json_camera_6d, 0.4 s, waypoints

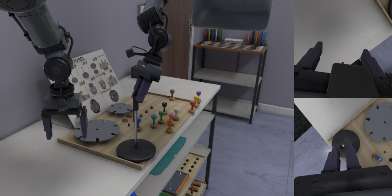R -31 -5 976, -37 92 13, -53 -33 78, 18. L -241 107 840, 0 93 38, 100 -2 7, 94. Base. Camera 1420, 0 -92 -38
{"right": {"position": [-0.031, -0.005, 0.976], "rotation": [-0.763, -0.215, -0.610, -0.533, -0.326, 0.781], "gripper": 0.018}, "left": {"position": [-0.241, 0.107, 0.840], "rotation": [-0.072, -0.379, 0.923, 0.997, -0.025, 0.068], "gripper": 0.094}, "base": [0.000, 0.000, 0.000]}

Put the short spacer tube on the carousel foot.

{"right": {"position": [-0.032, 0.093, 1.016], "rotation": [-0.764, -0.212, -0.609, -0.533, -0.324, 0.781], "gripper": 0.000}, "left": {"position": [-0.241, 0.107, 0.840], "rotation": [-0.072, -0.379, 0.923, 0.997, -0.025, 0.068], "gripper": 0.094}, "base": [0.000, 0.000, 0.000]}
